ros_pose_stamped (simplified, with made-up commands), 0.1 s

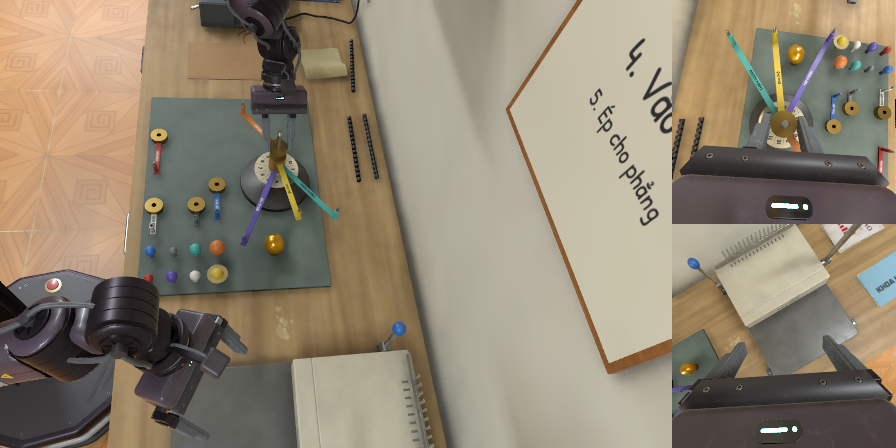R 597 -125 281, 47 -5 -88, -10 -99 1, 110. L 535 407 155, 19 -47 -86, -93 -38 0, 37. Base. Camera 672 -252 984, 3 52 -85, 96 22 16
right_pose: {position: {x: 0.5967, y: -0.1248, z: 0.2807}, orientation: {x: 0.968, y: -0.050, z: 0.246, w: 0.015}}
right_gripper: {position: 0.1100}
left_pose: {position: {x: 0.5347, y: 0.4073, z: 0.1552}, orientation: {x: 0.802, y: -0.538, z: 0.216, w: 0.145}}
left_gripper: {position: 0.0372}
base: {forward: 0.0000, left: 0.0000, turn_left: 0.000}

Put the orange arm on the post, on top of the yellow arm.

right_pose: {position: {x: 0.5964, y: -0.1249, z: 0.2809}, orientation: {x: 0.968, y: -0.050, z: 0.246, w: 0.015}}
left_pose: {position: {x: 0.5342, y: 0.4074, z: 0.1408}, orientation: {x: 0.802, y: -0.538, z: 0.216, w: 0.145}}
left_gripper: {position: 0.0243}
base: {forward: 0.0001, left: -0.0001, turn_left: 0.000}
